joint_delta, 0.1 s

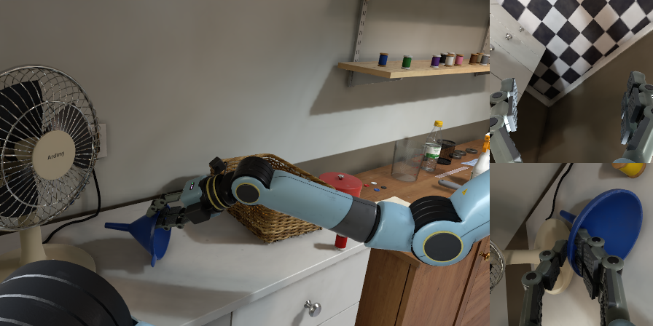R joints 37 7 67 -9 -46 -99, 753 -348 1004, 83 -22 -52, -56 -30 -77, 8. L joints 53 0 62 0 -115 0, 614 241 1026, 0 0 -100, 0 100 0, 104. Torso joints 536. Camera 520 370 1407, 8 -93 -35, -99 -12 8

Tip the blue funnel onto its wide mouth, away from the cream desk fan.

R450493551436545620498 L499500501499500500500
